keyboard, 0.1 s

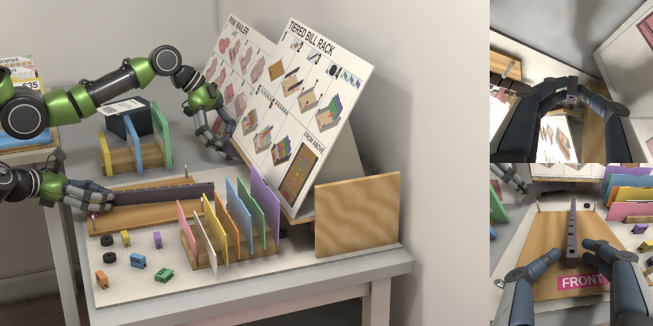R -325 654 1318, 93 34 12, 17 -13 -98, 31, tips 0 -25 145, 12 24 146, -12 24 146. L -86 629 1531, 32 80 -52, 77 10 63, 7, tips 0 14 145, 12 -11 146, -12 -11 146. Base. Camera 691, -2 41 91, 100 5 0

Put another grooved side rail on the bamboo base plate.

R> d1 r7 j1 L> x7
